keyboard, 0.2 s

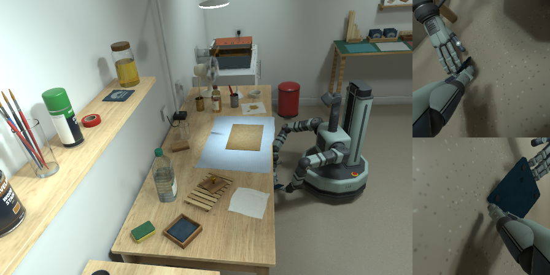R 395 1856 2078, -30 94 14, -1 14 -99, 24, tips 46 87 62, 23 120 82, 4 128 87, -15 122 81. L 481 1825 1818, 3 100 -6, 37 -7 -93, 26, tips 47 -87 62, 22 -120 81, 4 -132 81, -15 -122 82. Base. Camera 1858, -6 54 84, 99 10 0

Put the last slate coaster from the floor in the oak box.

R> index -1 1 0 middle -1 0 -1 L> a2 r4 w4 i2 j1
